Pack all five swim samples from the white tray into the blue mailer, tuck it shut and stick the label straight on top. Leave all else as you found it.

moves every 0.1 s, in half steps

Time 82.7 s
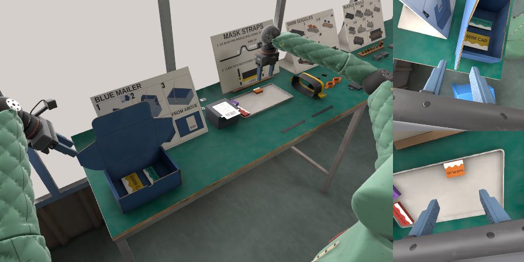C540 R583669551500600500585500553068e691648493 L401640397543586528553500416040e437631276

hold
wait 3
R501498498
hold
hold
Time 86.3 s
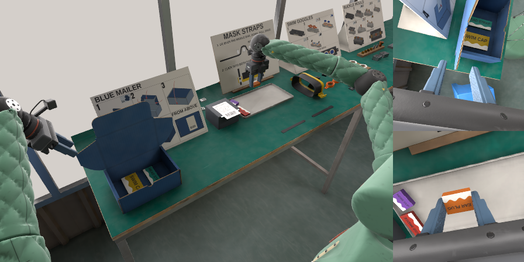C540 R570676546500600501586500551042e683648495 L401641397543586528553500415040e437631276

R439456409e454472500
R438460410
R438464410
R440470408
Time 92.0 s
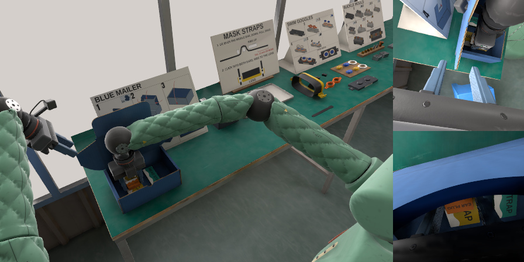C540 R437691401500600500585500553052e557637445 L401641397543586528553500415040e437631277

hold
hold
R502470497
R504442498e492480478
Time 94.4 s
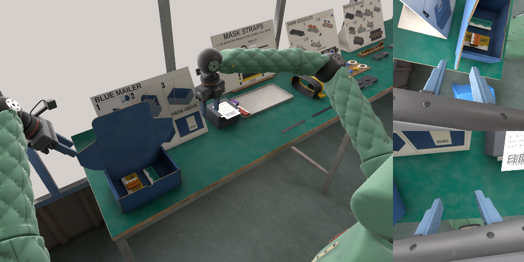C540 R511654461500600500576500565055e633625486 L401640397543586528553500415040e437631277

R562508596500496500500e557532524
R562510596500496500500e553530520
R561514598500496500500
R562518596500494500500
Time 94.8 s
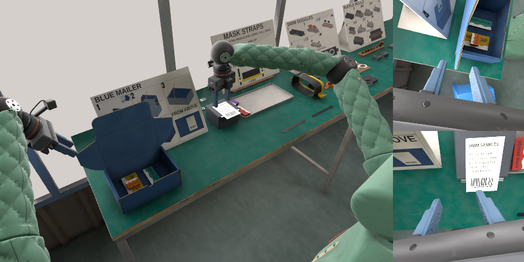C540 R524657481500600500574501568058e647631491 L401641397543586528553500415040e437631277

R562522593
R563524595501496498500e547532514
R562522593503496500500e545528510
R565524593502494501500e545530510
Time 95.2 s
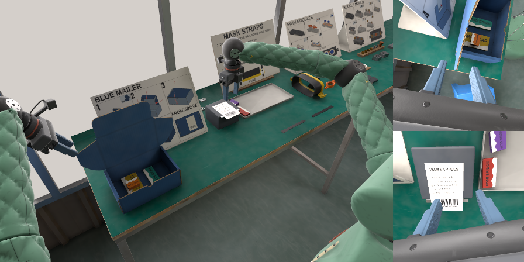C540 R536662501500600500571500570058e659637494 L401641397543586528553500415040e437631276

R566526591500494500500e544532509
R564526590500496500500
R552522573500496500500
R540518556
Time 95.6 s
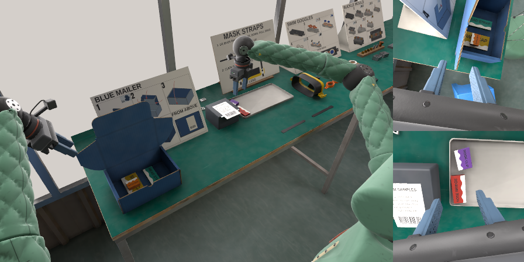C540 R548668519500600499569501573058e670643495 L401641397543586528553500416040e437631276

R521508529
hold
hold
hold
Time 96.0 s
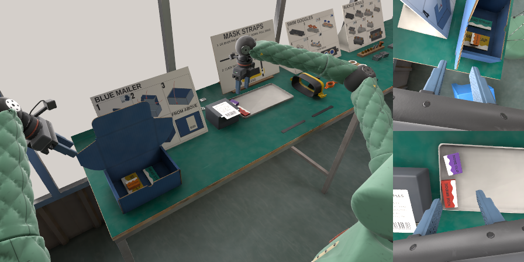C540 R551669523500600500568500573058e671644495 L401641397543586528553500415040e437631276

R498516506500500500495
R489538514500500500487
R478562521
R473570522e467528510
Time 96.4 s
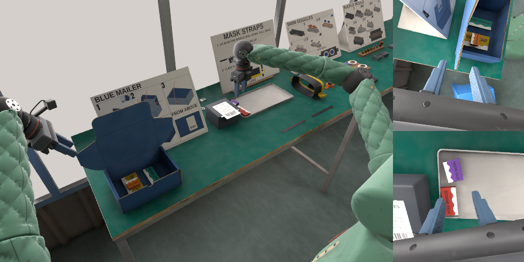C540 R548677525500600500568500573045e669647496 L401641397543586528553500415040e437631277

R478570518
R489558511502502501500
R498550503
R502542501502500501497
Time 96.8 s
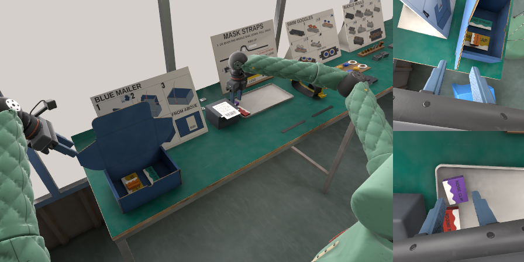C540 R545690528500600500569500572045e667652498 L401641397543586528553500415040e437631276

R502524501500500500497
R503508500500500500500
R501498498
R501498498500500500460
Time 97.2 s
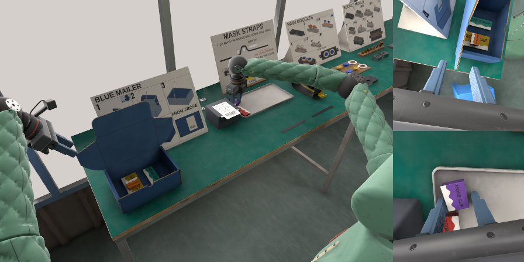C540 R545694528500600500569500572042e667654498 L401641397543586528553500415040e437631276

R501498498500500500460
R503498500500500500490
R503498500500500500490
R503498500500500500490
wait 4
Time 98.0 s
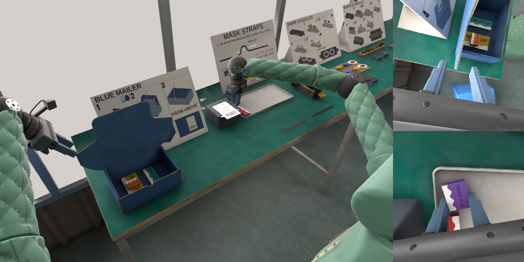C540 R545694528500600500569500572032e667654498 L401641397543586528553500415040e437631276

R503480500
R501456498
R499424492e479470494
R495406481500502500500e473460492
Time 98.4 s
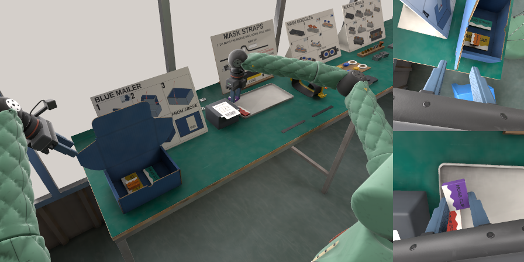C540 R544683527500600500569500572032e666651497 L401641397543586528553500415040e437631276

R485396461500504500500e465456490
R472404441500504500500e457460490
R465420425500504500500e452462490
R460432414500504500500e452468490
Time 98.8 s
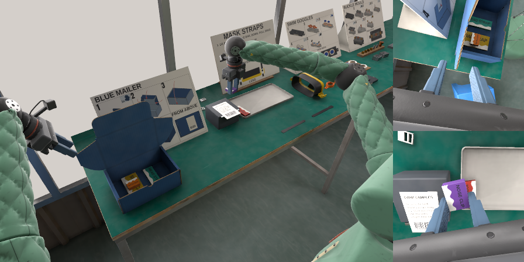C540 R538665514500600500571499570032e661641495 L401641397544586528553500415040e437631276

R455444407500504500500e447470490
R453456403499506502500e443472489
R450464398e440474489
R448470397500504500500e437476487
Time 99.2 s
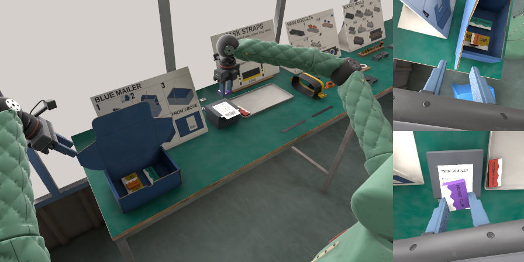C540 R527657494500600500573500568032e652634492 L401641397543586528553500415040e437631276

R445474397500504500500e433478486
R444482396500504500500e428482485
R445486397499504502500e429482483
R444490396499506502500e426484481
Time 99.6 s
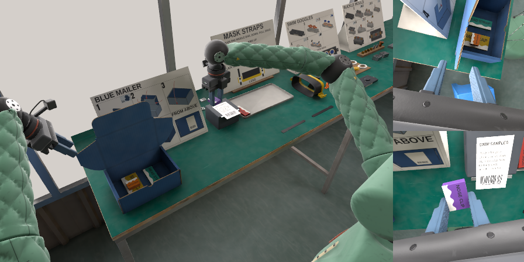C540 R515654472500600501576499565032e639628489 L401641397543586528553500415040e437631277

R443494400e423486478
R440498401500504500500e417488476
R439500402500504500500e412488473
R437502401499504502500e412490470
